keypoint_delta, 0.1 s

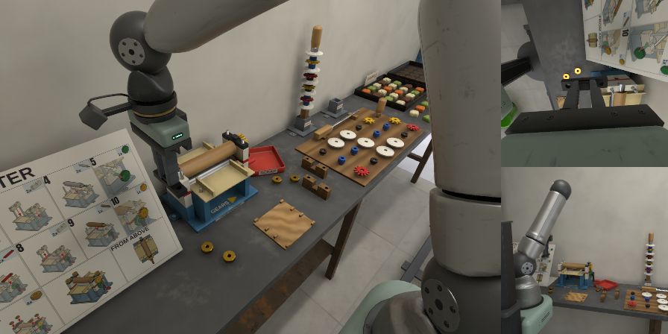R -141 330 394, 0 100 0, -70 0 72, 19. Base. Camera 569, 1 62 78, 100 -2 0

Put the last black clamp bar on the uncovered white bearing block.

R492501558487500514513500487 B500500500
